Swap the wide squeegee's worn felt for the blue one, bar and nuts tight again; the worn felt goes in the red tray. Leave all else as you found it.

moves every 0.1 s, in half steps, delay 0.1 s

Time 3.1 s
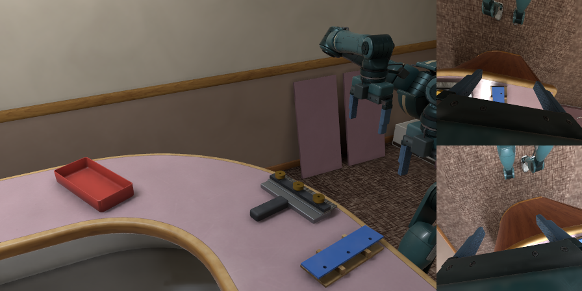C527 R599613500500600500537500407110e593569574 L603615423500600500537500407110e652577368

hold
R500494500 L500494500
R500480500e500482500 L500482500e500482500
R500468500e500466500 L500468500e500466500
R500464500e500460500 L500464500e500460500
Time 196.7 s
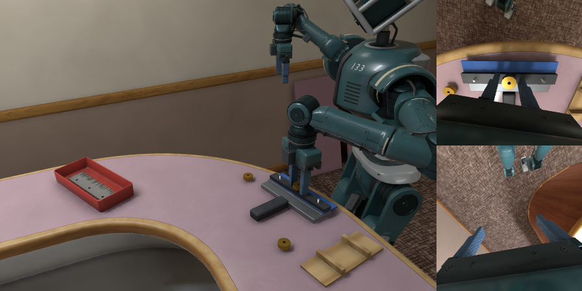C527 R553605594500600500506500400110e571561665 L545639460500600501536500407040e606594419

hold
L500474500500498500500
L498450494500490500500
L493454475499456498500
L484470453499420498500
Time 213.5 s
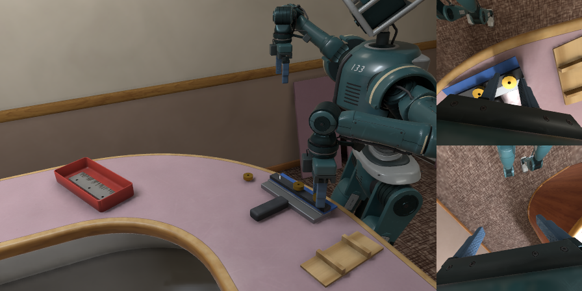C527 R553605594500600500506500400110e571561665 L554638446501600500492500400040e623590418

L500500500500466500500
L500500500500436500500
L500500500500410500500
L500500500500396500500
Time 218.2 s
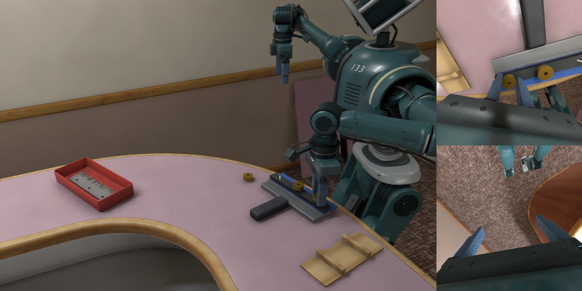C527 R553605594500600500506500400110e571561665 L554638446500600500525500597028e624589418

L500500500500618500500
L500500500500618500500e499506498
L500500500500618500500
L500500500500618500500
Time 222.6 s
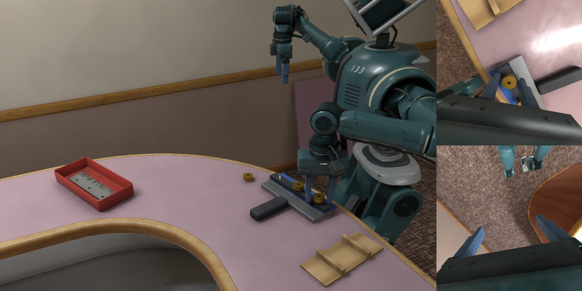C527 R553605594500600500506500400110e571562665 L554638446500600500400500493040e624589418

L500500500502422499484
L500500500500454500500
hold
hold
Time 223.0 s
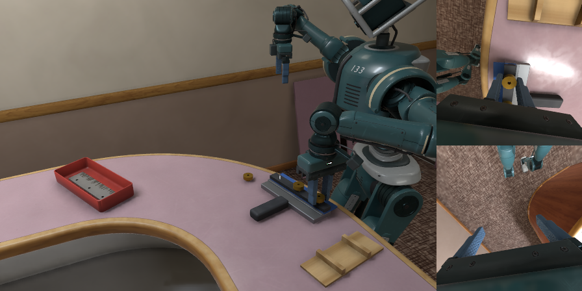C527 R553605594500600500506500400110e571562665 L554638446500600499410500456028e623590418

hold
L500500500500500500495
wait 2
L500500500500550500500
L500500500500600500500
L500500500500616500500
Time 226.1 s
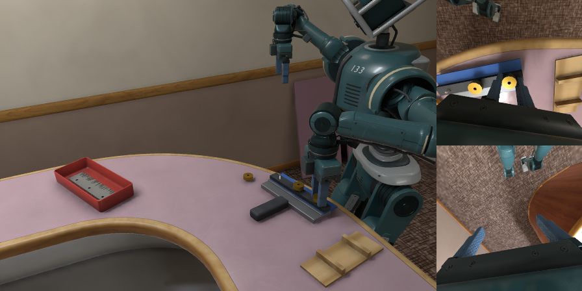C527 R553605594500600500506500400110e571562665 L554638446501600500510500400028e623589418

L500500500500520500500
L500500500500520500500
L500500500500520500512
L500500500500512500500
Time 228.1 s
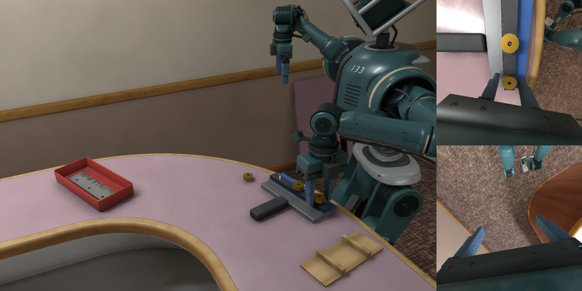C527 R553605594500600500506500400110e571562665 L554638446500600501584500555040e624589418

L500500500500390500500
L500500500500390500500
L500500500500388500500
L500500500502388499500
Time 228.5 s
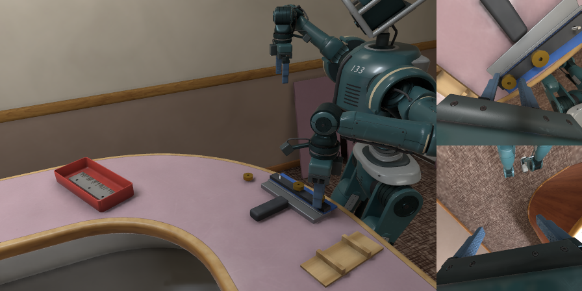C527 R553605594500600500506500400110e571562665 L554638446500600500515500599040e624589418

L500500500502390499500
L500500500500390500500
L500500500500390500500
L500500500500390500500
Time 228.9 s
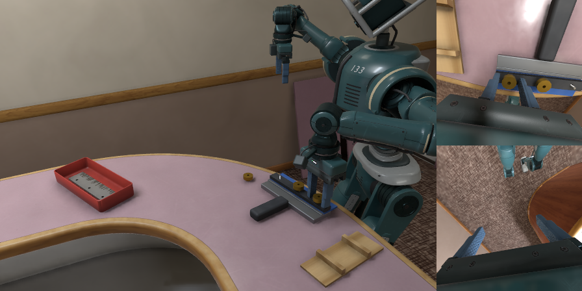C527 R553605594500600500506500400110e571562665 L554638446500600500436500577040e624588418

L500500500500388500500
L500500500502390499500
L500500500502392499500e497510497
L500500500500402500500
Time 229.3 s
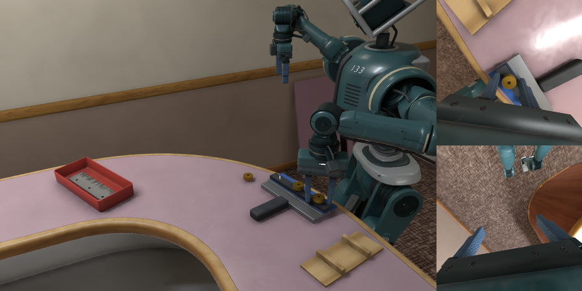C527 R552605594500600500506500400110e571562665 L554638446500600500400500503040e624589418

L500500500500422500480
L500500500501456498500
L500500500500484500500
L500500500
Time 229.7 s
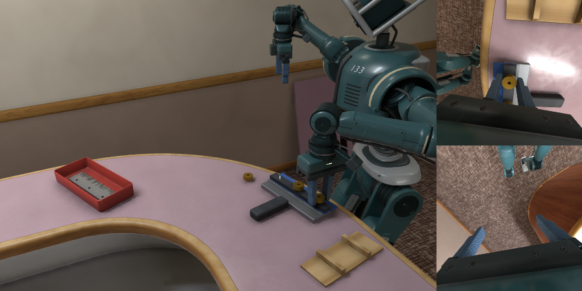C527 R553605594500600500506500400110e571562665 L554638446501600500410501457028e624590418

hold
hold
L500500500500546500490
L500500500500590500500
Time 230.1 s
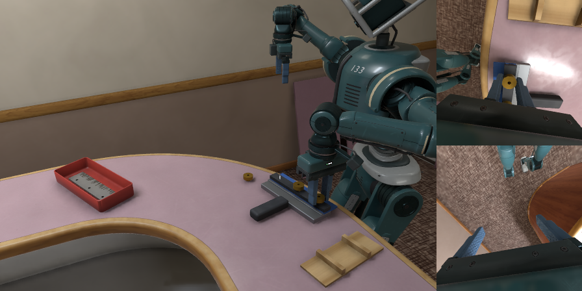C527 R553605594500600500506500400110e571562665 L554638446500600500402500479027e624590418

L500500500500604500500
L500502500500606500500
L500502500500606500500
L500502500498606501500
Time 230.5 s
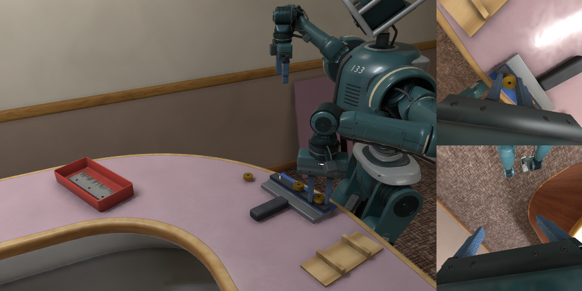C527 R553605594500600500506500400110e571562665 L554638446500600500412500547027e624589418

L500502500498606501500
L500502500500606500500
L500502500500606500500
L500502500500606500500
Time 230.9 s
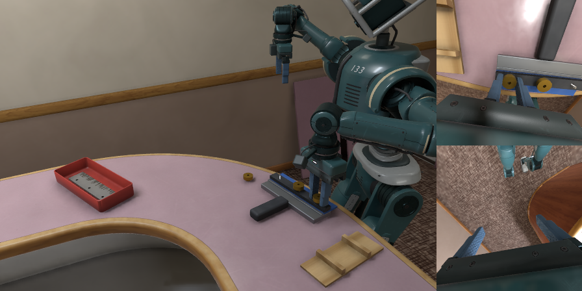C527 R553605594500600500506500400110e571562665 L554638446500600500483500599027e624589418

L498502501500606500500
L498502501500606500500
L498502501501606502500
L500504500501606502500
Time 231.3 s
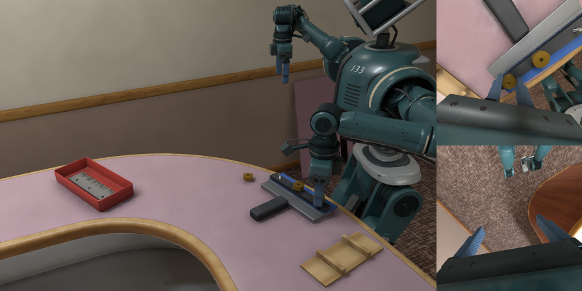C527 R553605594500600500506500400110e571562665 L554638446500600501559499581027e624589418

L500504500498606501500
L500504500498606501500
L500504500500606500500
L501504502500602500500
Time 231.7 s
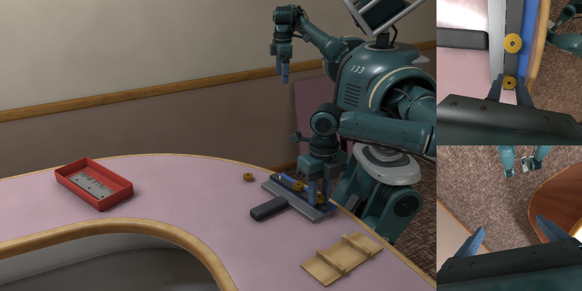C527 R553605594500600500506500400110e571562665 L554638446500600501599500513027e624589418

L501504502500584500500
L501504502500564500500
L500504500500548500500
L500504500500536500500
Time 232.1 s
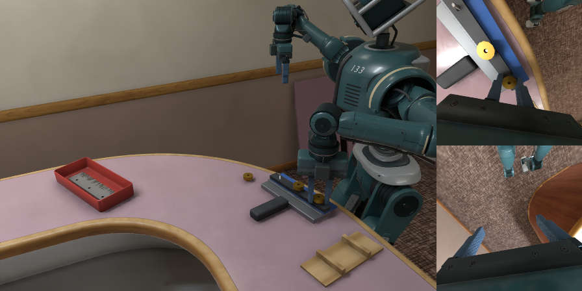C527 R553605594500600500506500400110e571562665 L554639446501600501595500468027e624589418

L501504502500532500500
L501504502500532500500
L501504502500532500500
L501504502500530500500
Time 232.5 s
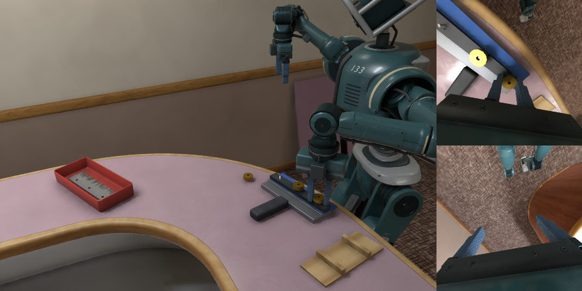C527 R553605594500600500506500400110e571562665 L554639446501600500586500449027e624589418

L500500500500494500500
hold
hold
hold
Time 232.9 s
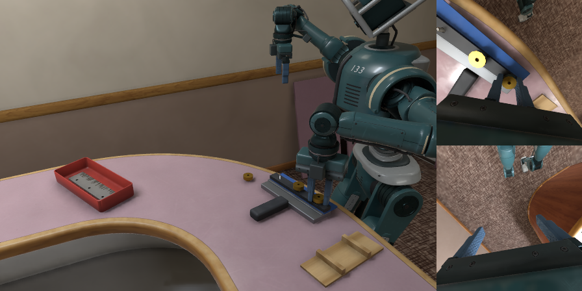C527 R553605594500600500506500400110e571562665 L554639446501600500587500451027e624589418

hold
L500504500500502500500
L500508500500508500500
L500508500500518500500
L500508500500526500500
hold
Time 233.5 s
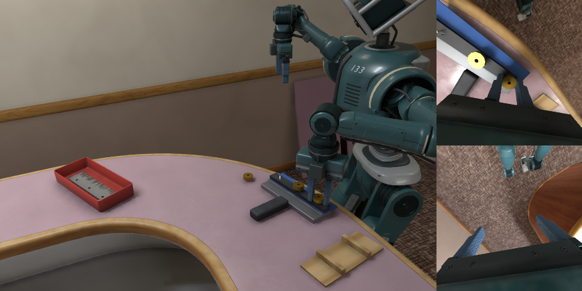C527 R553605594500600500506500400110e571562665 L554639446501600500583500444027e624589418

L500508500500508500500
hold
hold
L500506500500504500513
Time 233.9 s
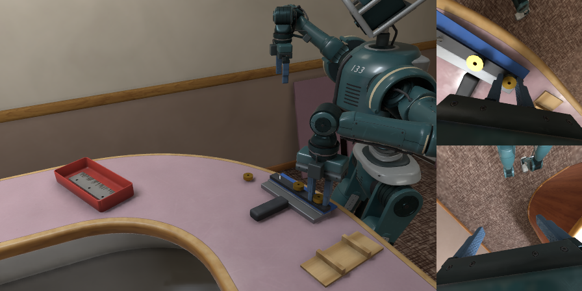C527 R553605594500600500506500400110e571562665 L554639446500600500581500441027e624589418

L500502500
hold
hold
hold
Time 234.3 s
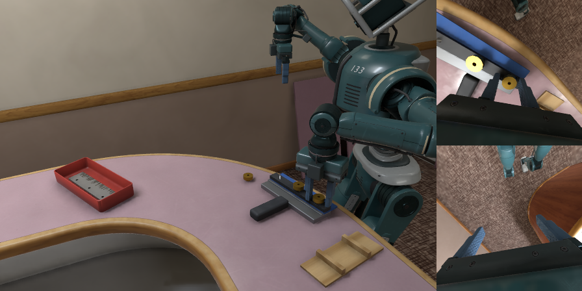C527 R553605594500600500506500400110e571562665 L554639446500600500580500440040e624589418

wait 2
L500476500
L495452504500494500500
L476454524500464500500
L455468544502430499500
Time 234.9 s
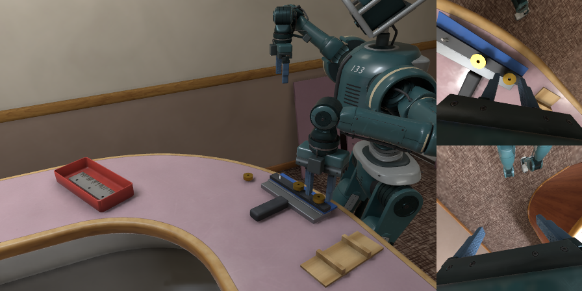C527 R553605594500600500506500400110e571562665 L552631448500600500586500449040e618594417

L440484557501410498500e390564515
L432496566501402498500e396524522
L430498568500398500500e405494525
L432500568500396500500e418476526
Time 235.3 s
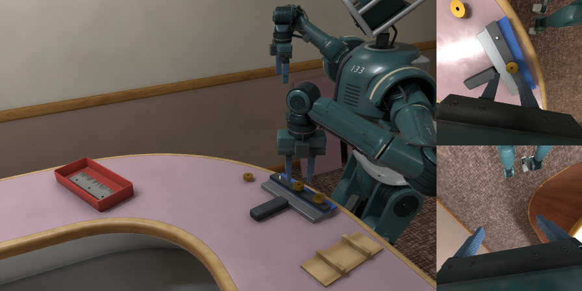C527 R552605594500600500506500400110e571562665 L540629460501600501600499509040e595602422

L432500566500396500500e425466528
L432500566501398502500e427466534
L432500566501398502500e426470540
L435502563500400500500e429480543
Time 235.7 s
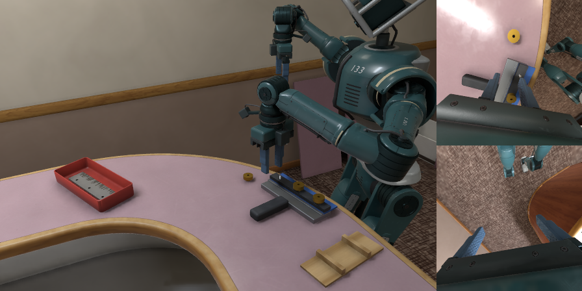C527 R553605594500600500506500400110e571562665 L523629476500600501556499583040e578595430

L445518554500414500500e445496539
L456536542501434502500
L478544523501462502500
L494544508
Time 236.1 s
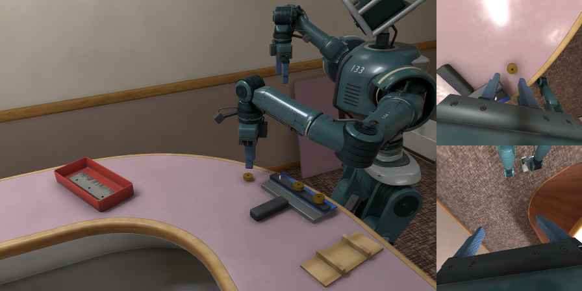C527 R552605594500600500506500400110e571562665 L514634485500600500511500599040e569596437

L500528500
hold
hold
hold
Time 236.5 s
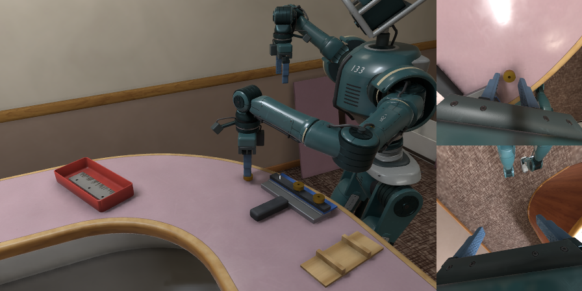C527 R552605594500600500506500400110e571562665 L513639486499600500509500600040e569597437

hold
L500506500500504500500
L500514500499508498500
L502520499499510498500
L500522500502508499500
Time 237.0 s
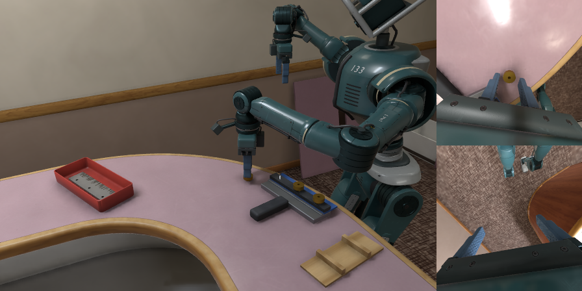C527 R553605594500600500506500400110e571562665 L513641486500600500513500599040e569598437

L500520500500504500500
L500516500500502500500
L501510502
L500506500500500500484
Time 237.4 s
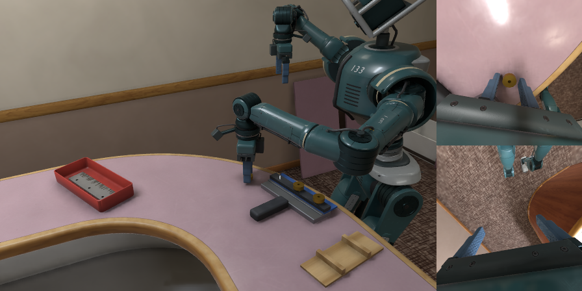C527 R552605594500600500506500400110e571562665 L514645486500600501516499599040e570600437

hold
hold
hold
hold
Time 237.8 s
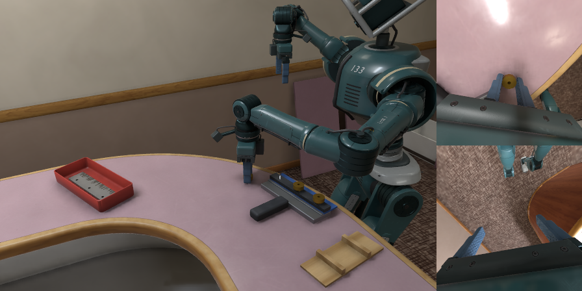C527 R553605594500600500506500400110e571562665 L514646486500600500516500599028e570600437

L500500500500500500495
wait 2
L500476500
L502450499500498500500
L506430498500488500500
L510426497500474500500
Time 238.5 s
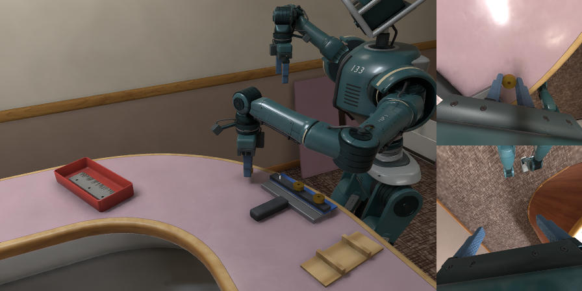C527 R552605594500600500506500400110e571562665 L514636486500600500512500599028e569597437

L519448494500444500500
L529476492500414500500
L532492489502402499500
L534498488502400499500e529494479
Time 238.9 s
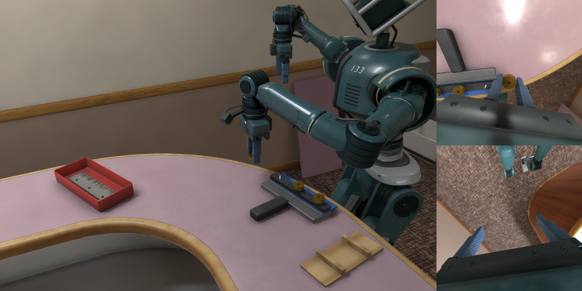C527 R552605594500600500506500400110e571562665 L520629483500600501448499586028e573594434

L534502488499400498500
L534500488499400498500
L535500490501400498500
L533500490502400499500
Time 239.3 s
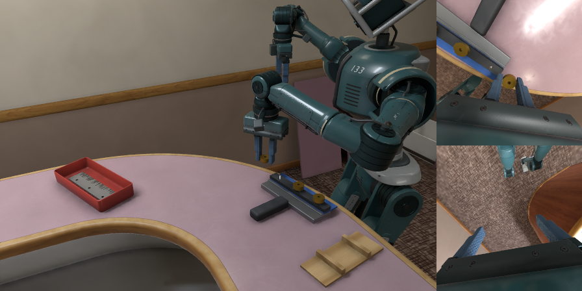C527 R552605594500600500506500400110e571562665 L528629481500600501403500526028e579593430

L532500489500400500500
L530502489499406498500
L521512494499434498500
L512522497500466500500
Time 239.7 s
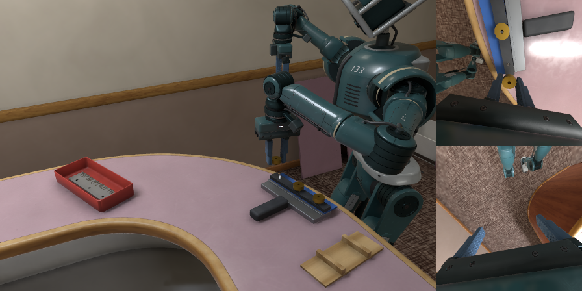C527 R553605594500600500506500400110e571562665 L534631479500600500405500468028e584594427

L506518498500486500500
hold
hold
hold
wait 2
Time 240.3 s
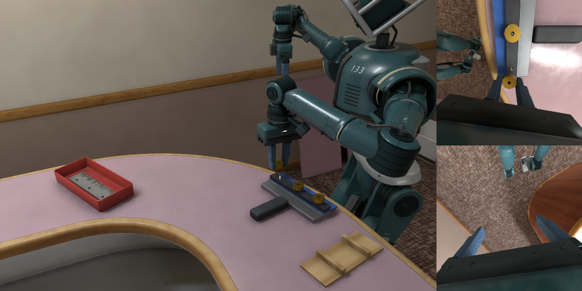C527 R552605594500600500506500400110e571562665 L534632479500600500406500465028e585595426

hold
L502502491
L504506484
L505508482
L503510482
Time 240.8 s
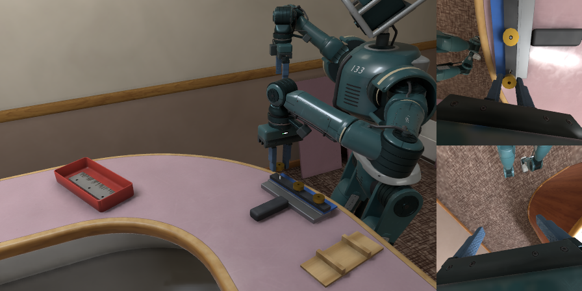C527 R553605594500600500506500400110e571562665 L535633476500600500406500465028e587595425

L501510489
L501508496
L500508500
L500508500
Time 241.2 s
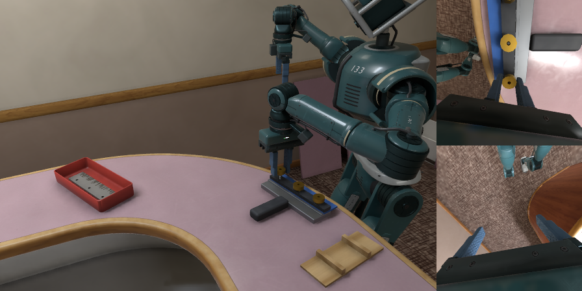C527 R553605594500600500506500400110e571562665 L535636475500600500406500465028e588596424

L500508500502500499500
L500508500
L500506500
L500504500
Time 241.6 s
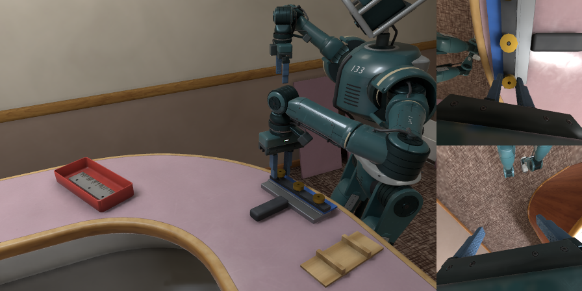C527 R553605594500600500506500400110e571562665 L535637475500600501406500465028e589596424

L500502500
hold
hold
L500500500500546500500e500496500
L500500500498596501500
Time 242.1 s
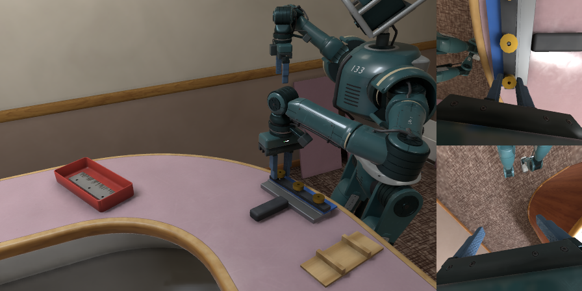C527 R552605594500600500506500400110e571562665 L535637475500600501402500479028e589596424

L500500500498612501500
L500500500500614500500
L500500500500614500500e501494498
L500500500500614500500
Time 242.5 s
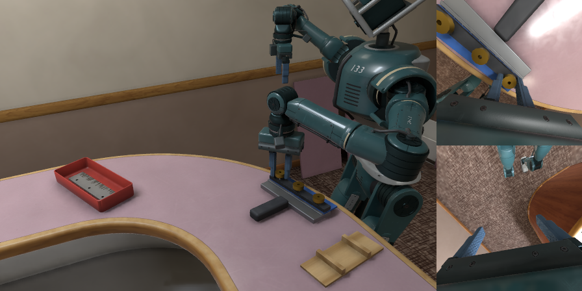C527 R553605594500600500505500400110e571562665 L535637475501600500427500569028e589596424

L500500500501614502500
L500500500501614502500
L500500500500614500500
L500500500500612500500
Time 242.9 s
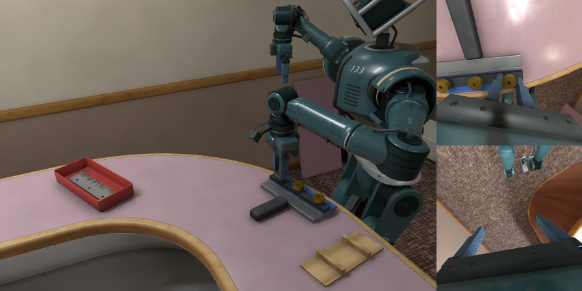C527 R552605594500600500506500400110e572562665 L535637475501600500505500600028e588596424

L500500500501614502500
L500500500499614502500
L500500500498614501500e501494498
L500500500498614501500
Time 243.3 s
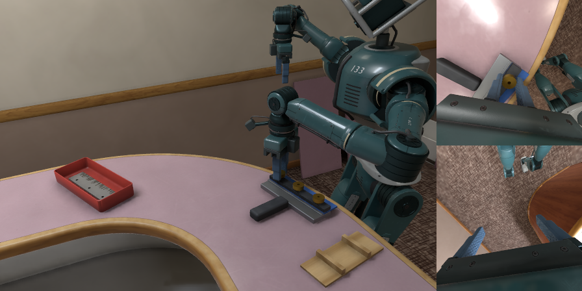C527 R552605594500600500506500400110e572562665 L535637475500600500572500569028e588596424

L500500500500614500500
L500500500500614500500
L500500500500614500500
L500500500500614500500
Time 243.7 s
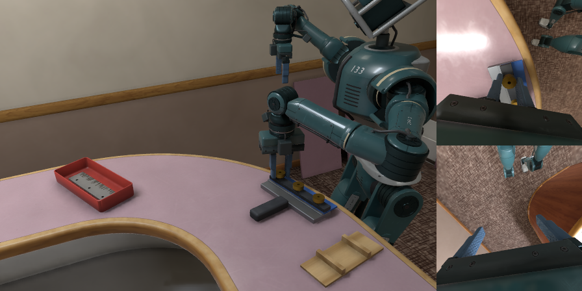C527 R552605594500600500506500400110e572562665 L535637475500600500598500478028e588597425

L500500500501614502500
L500500500501614502500e502494499
L500500500498612501500
L500500500498612501500
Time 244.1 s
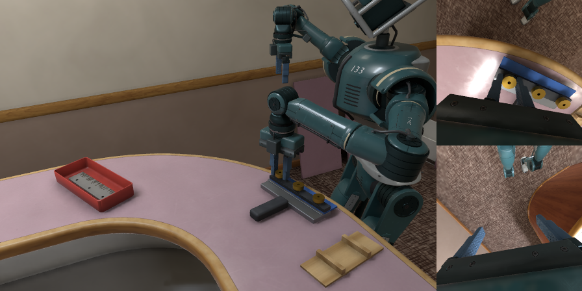C527 R553605594500600500506500400110e571562665 L535638475500600500547500412028e589596424

L500500500500614500500
L500500500500610500500
L500500500500592500500
L500500500500568500500
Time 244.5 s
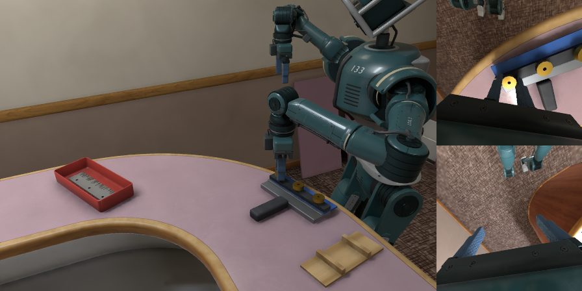C527 R553605594500600500506500400110e571562665 L535638475500600501481501402028e589597424

L500500500500544500500
L500502500500528500512
L500502500500514500500
hold
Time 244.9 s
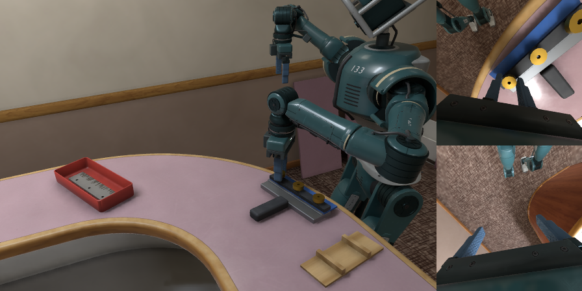C527 R553605594500600500506500400110e571562665 L535638475500600501457501410040e589598424

hold
L500498500500494500500
L500498500500466500500
L500500500500436500500e500492500
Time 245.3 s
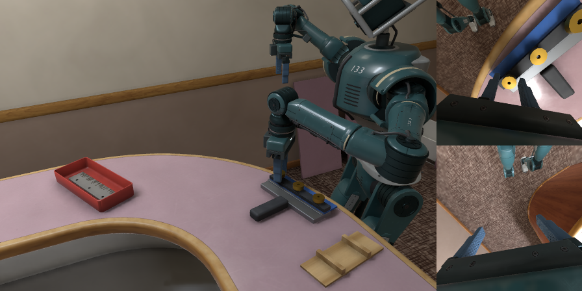C527 R553605594500600500506500400110e571562665 L535638475500600501468501405040e589598424

L500502500500412500500
L500500500500396500500
L500500500500390500500
L500500500500390500500
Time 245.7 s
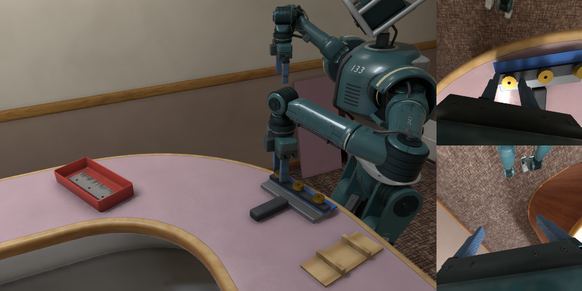C527 R553605594500600500506500400110e571562665 L535638475500600500540500409040e589597424

L500500500502390499500
L500500500502388499500
L500500500500388500500e503494497
L500500500500390500500
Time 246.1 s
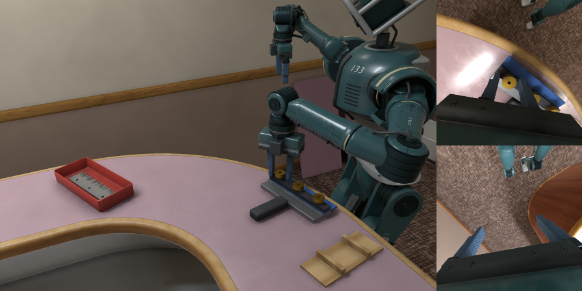C527 R552605594500600500506500400110e571562665 L535638475500600500595500470040e589597424

L500500500500390500500
L500500500502390499500
L500500500502390499500
L500500500500388500500
